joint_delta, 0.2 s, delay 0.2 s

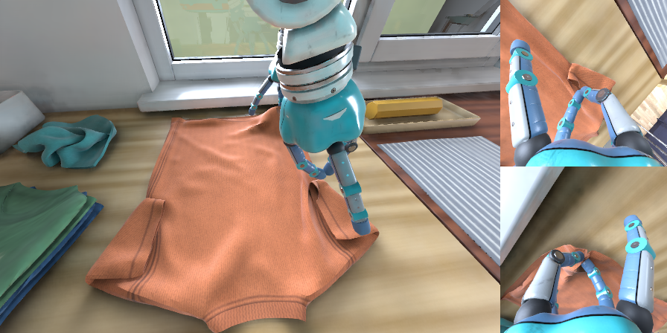R joints 77 34 -83 73 81 -72 -123, 550 -147 45, 8 -1 -100, -100 1 -8, 0, tips 0 -8 121, 75 0 122, 0 5 118, -75 0 122. L joints 87 10 -89 95 -104 54 15, 316 -141 74, -1 -37 -93, -1 -93 37, 0, tips 0 2 123, 88 0 115, 0 -7 125, -88 0 115. Torso joints 401. Base. Head -8 45. Camera 158 -11 254, 70 -10 -71, -14 -99 0

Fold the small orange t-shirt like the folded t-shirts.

R512494502519484500532500t500525480i500500500m500470470r499500500 L511531511538510511506501t500498498i497500501m500507496r505500503 B500500500 E499500
